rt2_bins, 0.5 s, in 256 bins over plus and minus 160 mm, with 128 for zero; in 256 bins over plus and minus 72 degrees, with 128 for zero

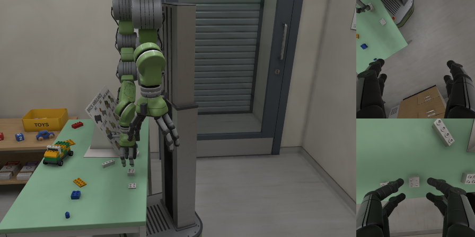R 186 178 795, 0 -1 -100, -38 -92 0, 48, tips 18 -32 146, 18 32 147, -18 31 146, -18 -31 146. L 179 556 1081, 0 0 -100, -65 76 0, 126, tips 18 74 147, 18 -74 147, -18 -74 147, -18 74 147. Base. Camera 405 1348 1507, -34 -85 -40, -93 37 0

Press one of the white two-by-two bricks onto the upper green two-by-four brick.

0 115 136 123 128 128 129 157 128 128 128 128 128 128 128 128 128 128 128 128 128 128 128 128 128 128 0 128 128 128 128 128 128 128 128 128 128 128 128 128 128 128
